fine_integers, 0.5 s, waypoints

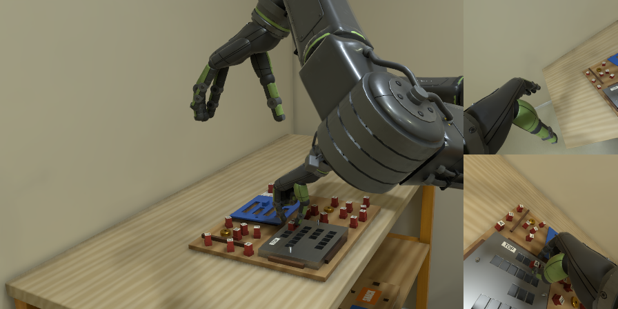R 472 -65 59, 3 -1 -100, 99 -13 3, 11, tips 16 28 125, 15 64 125, 6 44 64, -10 43 56, -22 41 51. L 443 254 369, 0 0 -100, -100 0 0, 96, tips 15 12 123, 21 -106 124, 4 -106 125, -13 -107 122, -28 -104 102. Base. Camera 147 936 515, 40 -87 -27, -91 -41 -5
47214,-6521,5867,23463,20501,180,1109,1550,2801,12478,1518,6371,12494,636,4448,6355,-1031,4282,5621,-2195,4134,5143,44261,25408,36902,22205,-22200,-27,9600,1503,1198,12309,2111,-10565,12424,397,-10618,12530,-1256,-10691,12154,-2816,-10437,10222,0,0,0

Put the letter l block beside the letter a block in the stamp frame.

53788,-3861,6738,19021,25034,26,1220,1554,2754,12475,1520,6519,12508,636,4348,7155,-1031,4082,6321,-2202,4021,5742,44292,25388,36897,22204,-22199,-22,9600,1502,1196,12309,2112,-10563,12425,397,-10617,12531,-1257,-10692,12153,-2816,-10436,10223,2,-3,0
